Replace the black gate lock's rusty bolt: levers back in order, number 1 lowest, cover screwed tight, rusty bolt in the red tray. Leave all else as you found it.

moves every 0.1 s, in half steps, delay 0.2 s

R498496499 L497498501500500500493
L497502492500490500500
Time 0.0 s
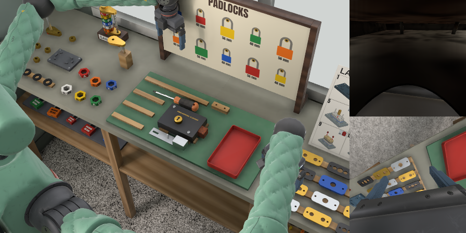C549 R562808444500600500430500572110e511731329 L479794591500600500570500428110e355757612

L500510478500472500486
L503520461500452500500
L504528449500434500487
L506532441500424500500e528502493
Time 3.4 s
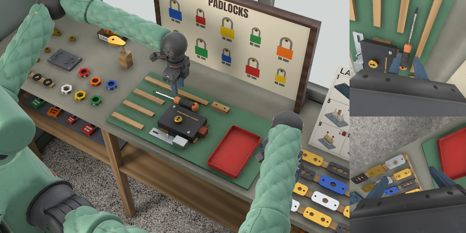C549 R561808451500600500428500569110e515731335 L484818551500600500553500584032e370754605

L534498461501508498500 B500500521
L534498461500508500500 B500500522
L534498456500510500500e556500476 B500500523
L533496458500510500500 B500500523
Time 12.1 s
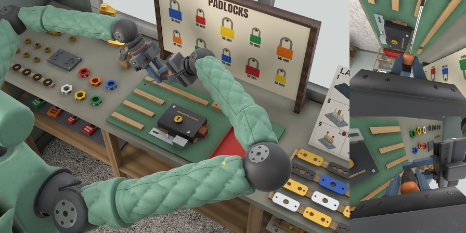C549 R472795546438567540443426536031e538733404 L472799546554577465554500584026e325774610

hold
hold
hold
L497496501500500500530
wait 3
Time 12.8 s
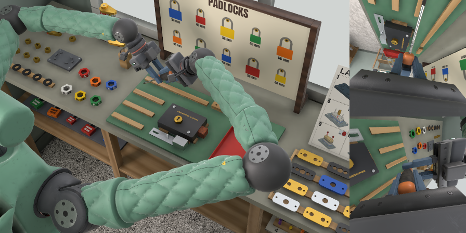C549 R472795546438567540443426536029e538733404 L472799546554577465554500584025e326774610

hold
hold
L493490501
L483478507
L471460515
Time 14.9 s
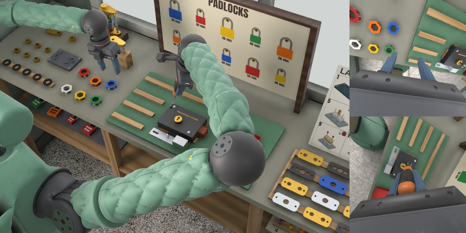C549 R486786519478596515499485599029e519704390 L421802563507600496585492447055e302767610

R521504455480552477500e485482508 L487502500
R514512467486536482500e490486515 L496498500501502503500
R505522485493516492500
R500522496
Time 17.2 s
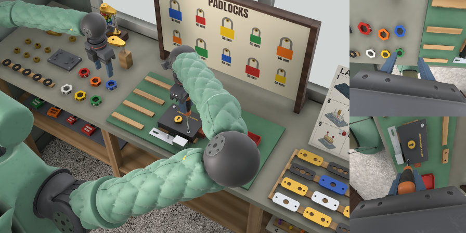C549 R492794506500600500552500585029e515700387 L416804564500600500574500433055e300767609

R501500498499396502500
R501500498499386502500
R501500498499386502500
R498500499502384501500
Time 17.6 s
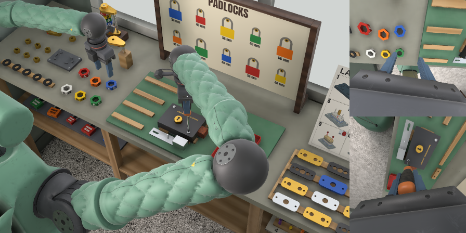C549 R492794506500600500492500600029e520707387 L416804564500600500574500433055e300767609

R498500499500386500500
R499500502499386502500e532546517
R499500502499386502500
R497500501499386502500
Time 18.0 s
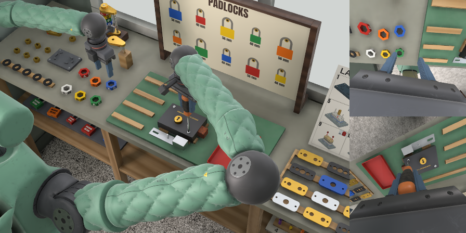C549 R493794506501600500419500559029e527717386 L416804564500600500574500433055e300767609

R496500503500386500500e523534517
R496500503500386500500
R496500503499384502500
R495500502500386500500e519532516
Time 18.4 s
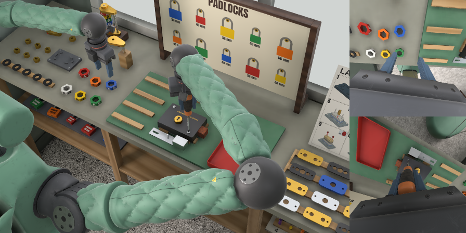C549 R493793507500600500402500479029e532724387 L416804564500600500574500433055e300767609

R494500499502386501500
R496500500501384503500
R496500500499388502500e515526516
R493500501500386500500
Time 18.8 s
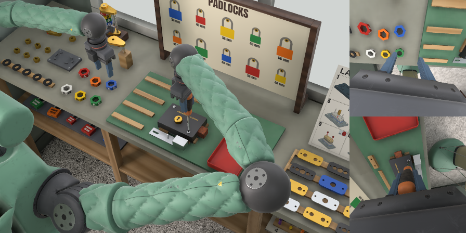C549 R493793507500600500451500413029e535731389 L416804564500600500574500433055e300767609

R494500499499386502500e515526516
R492500498499384502500
R495500497501388503500
R495500497501408503500e511524510
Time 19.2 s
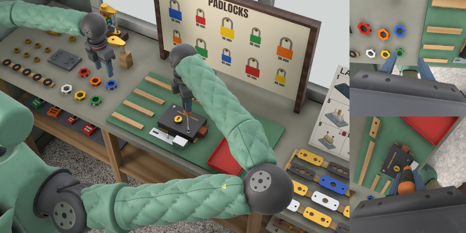C549 R492793508501600500534499406029e538736390 L416804564500600500574500433055e300767609

R495500497499430502500
R495500497499460502500
hold
hold
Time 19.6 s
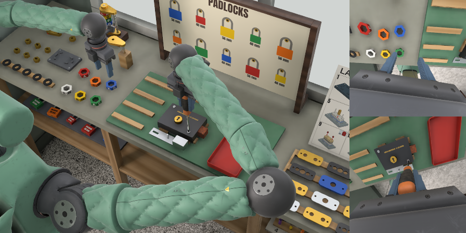C549 R492793507500600500582500442029e539739390 L416804564500600500574500433055e300767609

hold
R496498498499508502500
R498496499499514502500
R498492499499512502500
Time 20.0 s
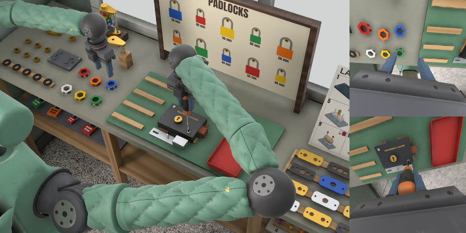C549 R492793507501600500583500444029e539740390 L416804564500600500574500433055e300767609

R496488498500510500500
R496486500500530500500
R497490501500556500500e498490510
R500494500500586500500e496488509
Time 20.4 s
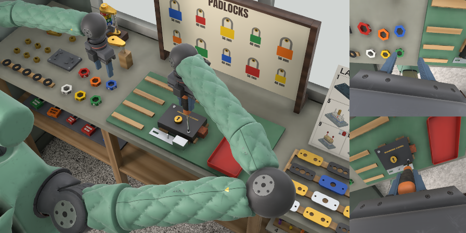C549 R492792507500600500577500436029e539739390 L416804564500600500574500433055e300767609

R500498500500604500500
R498496499500614500500e490476506
R499496497498614499500
R499496497498614499500e491478509
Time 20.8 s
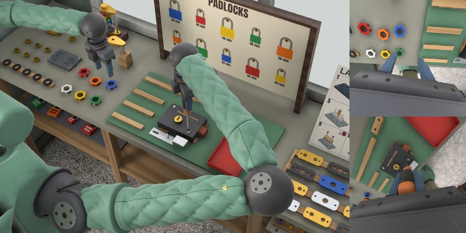C549 R492792507500600500520500402029e538736389 L416804564500600500574500433055e300767609

R500494500500616500500
R498496499500614500500
R499496497500614500500e488472503
R497496496501616498500
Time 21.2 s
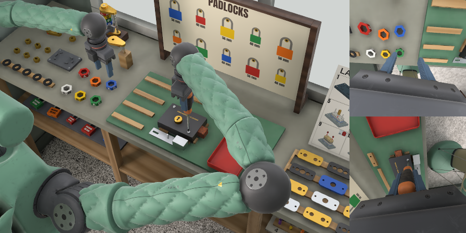C549 R493792507500600500448500415029e535731388 L416804564500600500574500433055e300767609

R497496496500616500500e486472507
R497496496500616500500
R497496496500618500500e483466507
R496496498500616500500
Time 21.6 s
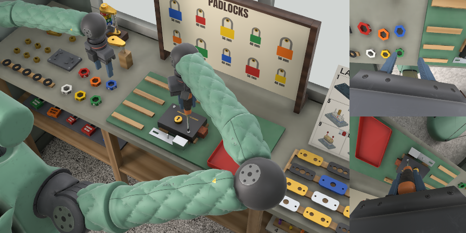C549 R493792507500600500400500493029e532724387 L416804564500600500574500433055e300767609

R495496497500614500500e477460511
R495496497500614500500
R496496498500616500500e472456511
R496496500500618500500
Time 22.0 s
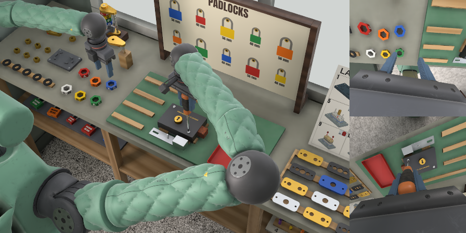C549 R493792506500600500430500571029e527716386 L416804564500600500574500433055e300767609

R496496500500616500500
R494496499500612500500e460444519
R494496499500610500500
R496496498500588500500
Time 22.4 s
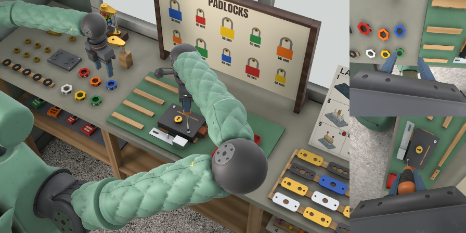C549 R492792506500600500509500600029e519706386 L416804564500600500574500433055e300767609

R498498499500560500500
R498502499501528498500
R497504501
R498504499e508506520
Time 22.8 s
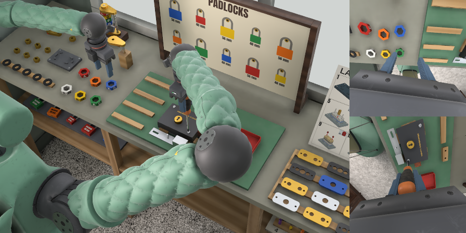C549 R492792506499600500561500579029e511696388 L416804564500600500574500433055e300767609

R498504499500498500500e512510517
R496502498500480500500
R497500496500458500500
R499500497499428502500
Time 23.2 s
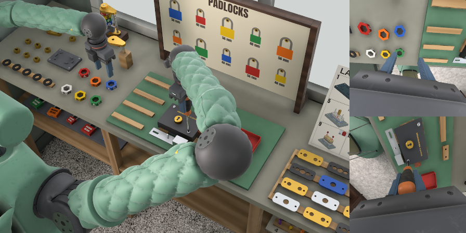C549 R492793506500600500561500580029e511695388 L416804564500600500574500433055e300767609

R499500497499404502500
R499500497499394502500
R499500497500394500500
R498500499500392500500e543556512
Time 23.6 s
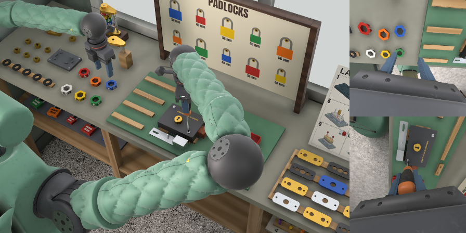C549 R492793506500600500508500600029e517703387 L416804564500600500574500433055e300767609

R498500499500390500500
R500500500499392502500
R500500500499390502500
R497500501500394500500e528542516
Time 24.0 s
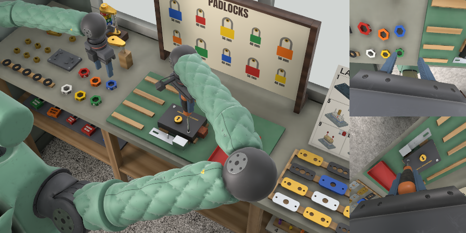C549 R493793506500600500434500575029e525714386 L416804564500600500574500433055e300767609

R497500501500392500500
R497500501500390500500
R497500501500390500500e521534517
R497500501500392500500
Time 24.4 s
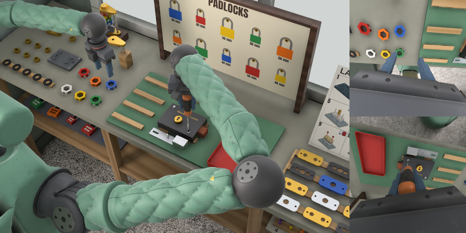C549 R493793507500600500400500505029e531722387 L416804564500600500574500433055e300767609

R497500501500392500500
R496500500500392500500e516528517
R496500500500392500500
R496500500500392500500
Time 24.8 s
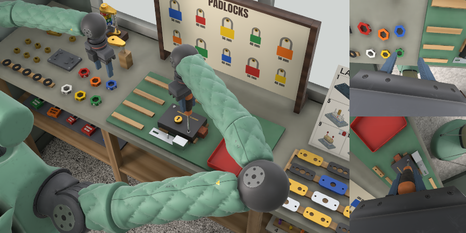C549 R493793507500600500427500432029e534728388 L416804564500600500574500433055e300767609

R496500500500392500500e513524515
R496500500500392500500
R496500500500394500500e512524517
R494500499500392500500
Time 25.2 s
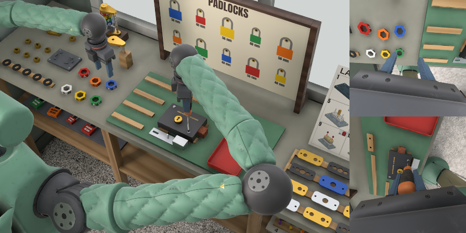C549 R493793507500600500498500400029e537734389 L416804564500600500574500433055e300767609

R494500499500396500500e511522514
R495500497500410500500
R496500498499434502500
R496500498499462502500
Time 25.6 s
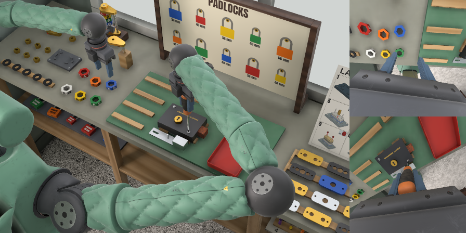C549 R492793507501600500568500427029e538738390 L416804564500600500574500433055e300767609

hold
hold
hold
R496484500
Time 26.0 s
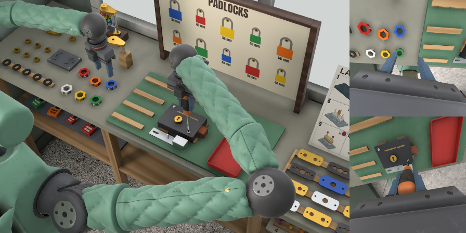C549 R492793507500600500583500445029e539739390 L416804564500600500574500433055e300767609

R496466500500504500500
R496456505500522500500e497486516
R493456510500544500500
R490472517500566500500
R490488522500582500500
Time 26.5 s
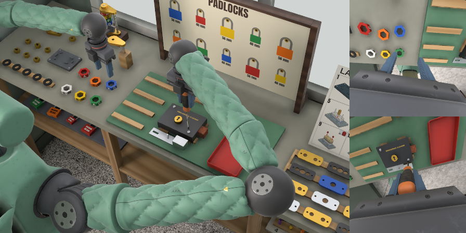C549 R492788508500600500579500439029e538737390 L416804564500600500574500433055e300767609

R489496523500596500500e489466532
R489496523500602500500e487466532
R489496523500606500500e485462533
R489496523500604500500e482460533
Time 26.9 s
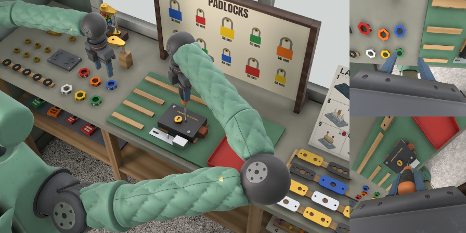C549 R490785512500600500533500406029e536730394 L416804564500600500574500433055e300767609

R487496523500604500500e479456534
R487496523500606500500e476454531
R486496524500606500500e475454535
R486496524500604500500e471454537
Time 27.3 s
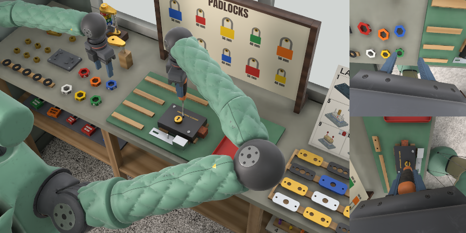C549 R488785517499600500457500410029e532721399 L416804564500600500574500433055e300767609

R489496523500604500500e469450536
R490496522500604500500e468450536
R487496523501604498500e464448538
R485496522500606500500
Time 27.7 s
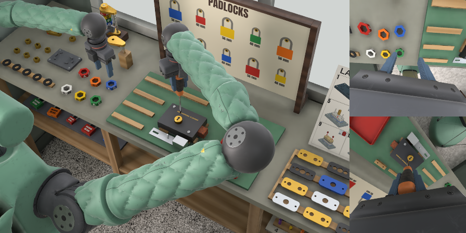C549 R486785523499600500405499468029e525710404 L416804564500600500574500433055e300767609

R485496522500604500500
R487496523500604500500
R486496524500604500500
R484496524500604500500e449452547
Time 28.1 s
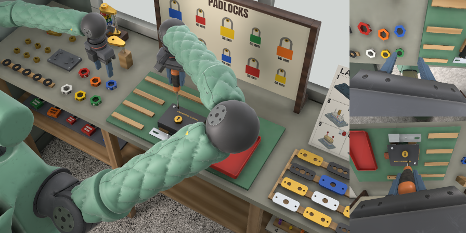C549 R484785528500600500410500544029e516698409 L416804564500600500574500433055e300767609

R485496522500600500500e475480543
R488496521500594500500e505508540
R491502520500588500500e529530538
R491506518500578500500e545548537
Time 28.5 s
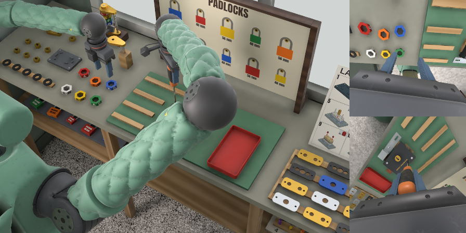C549 R481785533500600500467500594029e506688416 L416804564500600500574500433055e300767609

R493516510500554500500e550558530
R496524503500524500500e546554524
R498520499e531536519
R497506496502502501500e513516515
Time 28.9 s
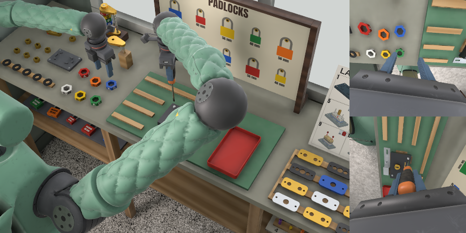C549 R480787537500600499522501598029e513696420 L416804564500600500574500433055e300767609

Re505506513
hold
hold
hold
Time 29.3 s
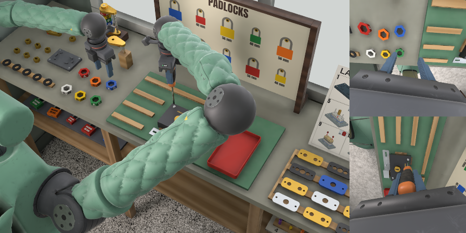C549 R479790537499600500525500597029e517700421 L416804564500600500574500433055e300767609

hold
hold
R498496499
hold
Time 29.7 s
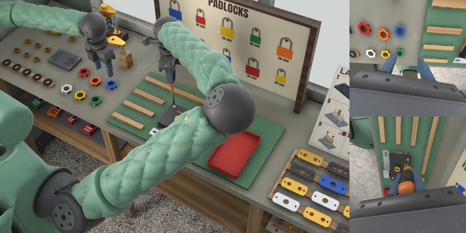C549 R479790537499600500525500597029e517700421 L416804564500600500574500433055e300767609

R498498499499510497500e507512517
R499502497499524497500
R498506499500536500500e497500516
R496506498500542500500
R496508498501534498500
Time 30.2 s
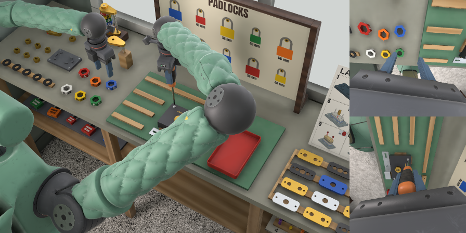C549 R480791537500600500536500593029e517700421 L416804564500600500574500433055e300767609

R498508499501520498500
R498506499500508500500
R499506497
R501504498500482500500
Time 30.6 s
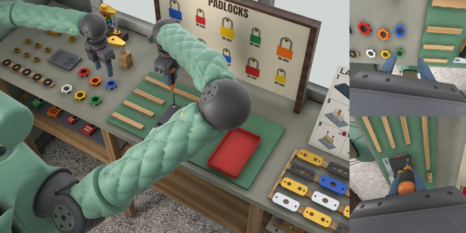C549 R479793537501600500555500584029e515698422 L416804564500600500574500433055e300767609

R501500498500456500500
R501502498500426500500e536546513
R499500497500400500500
R501500498500388500500
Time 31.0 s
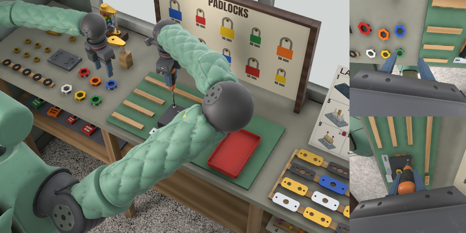C549 R479794537500600500536500593029e516700423 L416804564500600500574500433055e300767609

R501500498500386500500e542558513
R501500498500382500500
R501500498500384500500e533554514
R501500498500384500500
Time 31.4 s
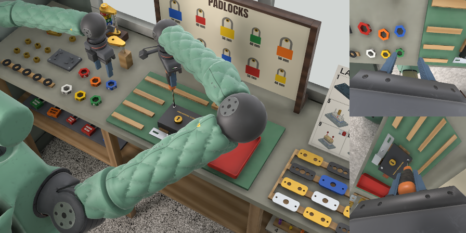C549 R480794537501600500467501594029e524710423 L416804564500600500574500433055e300767609

R501500498498388499500e525546516
R498500499498386499500
R500500500498386499500e522544519
R498500499498386499500
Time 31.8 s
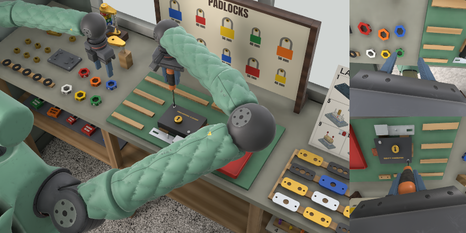C549 R480794537500600500404500527029e531720423 L416804564500600500574500433055e300767609

R500500500498386499500e517538519
R498500499498386499500
R498500499498386499500e517540519
R498500499500388500500
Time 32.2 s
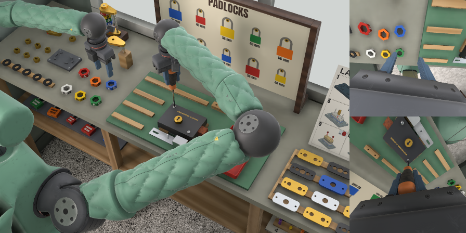C549 R480793538500600500416500445029e534727424 L416804564500600500574500433055e300767609

R498500499498384499500e515538520
R498500499498386499500
R496500498500386500500e511534519
R496500498500386500500
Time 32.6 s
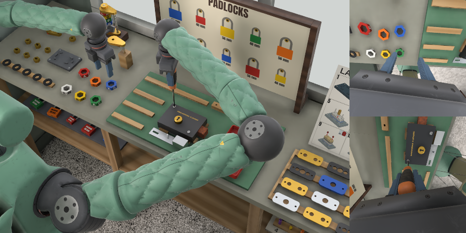C549 R480793538500600500485500401029e538734426 L416804564500600500574500433055e300767609

R496500498500388500500e509532518
R496500498498400499500e501506512
R497502496500424500500e486468502
R497502496501452498500e484462501
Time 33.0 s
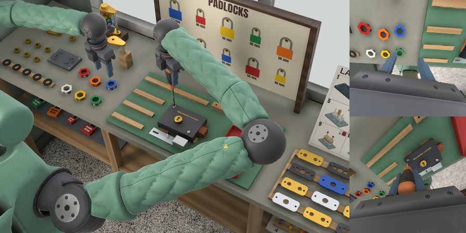C549 R480793538500600500564500423029e540740427 L416804564500600500574500433055e300767609

hold
R500502500498496499500
hold
hold
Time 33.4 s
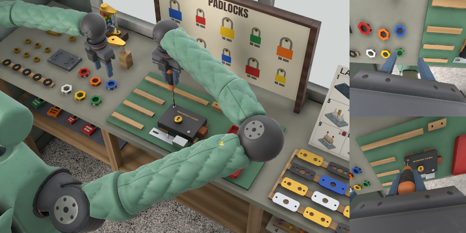C549 R479793538501600501584500445029e538734426 L416804564500600500574500433055e300767609

R499500497501508498500e494490508
R499498497501514498500e490480506
R498494499499514497500e488474507
R498488499
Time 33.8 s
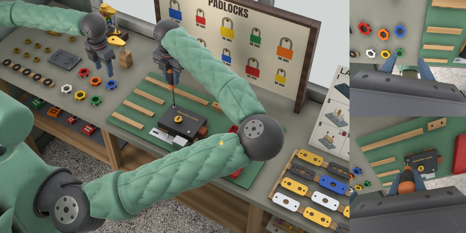C549 R480793538500600500582500443029e537733425 L416804564500600500574500433055e300767609

R498486499499522497500e488476507
R498490499500550500500e488476506
R496492498502578501500e488478506
R499496497500600500500e486474507
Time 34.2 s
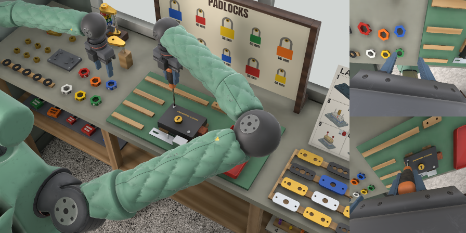C549 R480792538501600500572499431029e535728425 L416804564500600500574500433055e300767609

R501496498500604500500
R498496499501602498500
R498496499501598498500e491486509
R499496497500606500500
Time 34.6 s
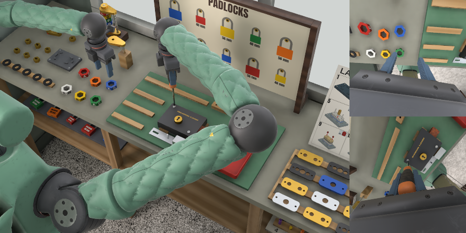C549 R480792538500600500508500400029e532721423 L416804564500600500574500433055e300767609

R502498496500612500500e486478507
R499494497500614500500
R496496498500616500500
R496496498501616498500e472458509
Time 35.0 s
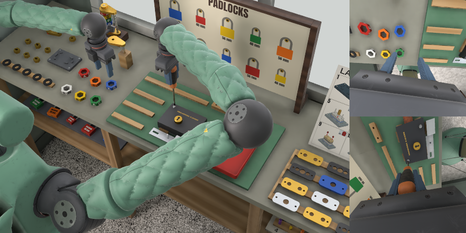C549 R480792538500600500434500425029e528716423 L416804564500600500574500433055e300767609

R497496496501614498500
R497496496502614501500
R496496498502612501500
R496496498501614498500
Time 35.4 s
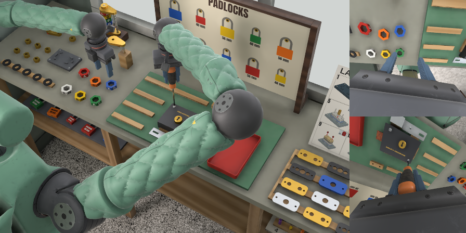C549 R480792537500600500400500502029e522706422 L416804564500600500574500433055e300767609

R496496498501616498500
R496496498500614500500e451452519
R498496499500610500500e465468519
R498496499500608500500e485488517
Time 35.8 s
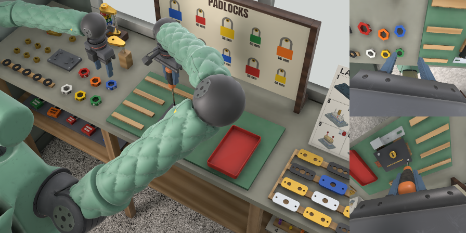C549 R479792537501600500435500576029e511693422 L416804564500600500574500433055e300767609

R499498497500610500500e499500515
R499498497503610499500e504506515
R498498499503604499500e508510515
R498496499500582500500e520522514
